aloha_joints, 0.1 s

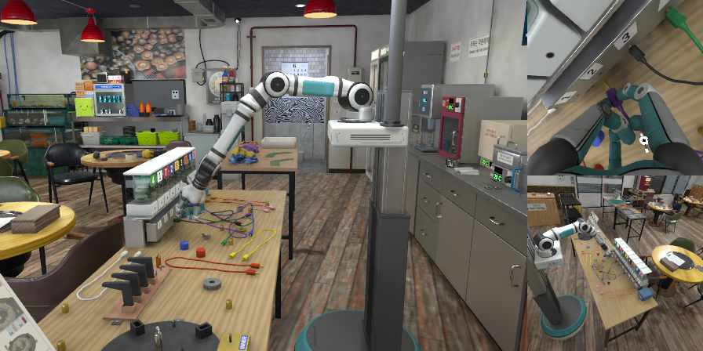R joints -20 76 70 -67 15 -90, 769 199 911, 52 -6 -85, -85 10 -52, 39, tips 0 28 99, 14 -2 144, 16 22 108, -16 22 109, -13 -2 143. Torso joints 919. Base. Camera 262 1768 1418, 10 -97 -21, -99 -10 -1
[-0.354, 1.319, 1.216, -1.175, 0.262, -1.573, 0.25, 0.000, 0.028, 0.099, 0.014, -0.002, 0.144, 0.016, 0.022, 0.108, -0.016, 0.022, 0.109, -0.013, -0.002, 0.143, 0.919, 0.000, 0.000, 0.000]

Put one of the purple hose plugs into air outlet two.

[-0.338, 1.432, 1.079, -1.079, 0.207, -1.770, 0.24, 0.000, 0.028, 0.099, -0.002, 0.000, 0.135, 0.016, 0.022, 0.108, -0.016, 0.022, 0.109, 0.002, -0.001, 0.134, 0.919, 0.000, 0.000, 0.000]
